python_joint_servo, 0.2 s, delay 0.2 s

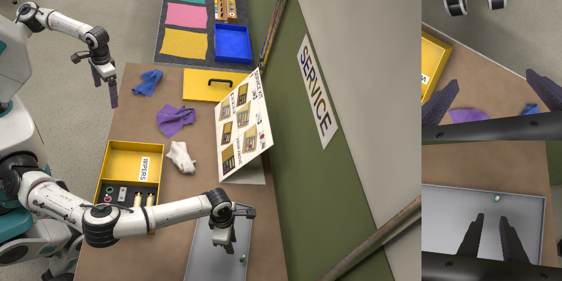R joints -42 115 26 61 -76 69 -142, 489 -682 88, 20 -25 -95, -78 -63 0, 30. L joints 117 20 -93 89 -65 97 -110, 437 55 184, 0 0 -100, 0 100 0, 128. Torso joints 239. Base. Camera 67 -891 1131, 47 44 -77, 78 -61 13
right.servo_j([-0.726, 2.010, 0.457, 1.064, -1.329, 1.206, -2.486])
right.gripper.move(0.030)
left.servo_j([2.045, 0.344, -1.625, 1.545, -1.128, 1.687, -1.926])
left.gripper.move(0.128)
torso.move(0.239)
base.move(0.000, 0.000, 0.000)

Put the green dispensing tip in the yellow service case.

right.servo_j([-1.080, 2.104, 0.582, 0.695, -1.093, 1.109, -2.823])
left.servo_j([2.044, 0.344, -1.625, 1.544, -1.127, 1.687, -1.926])
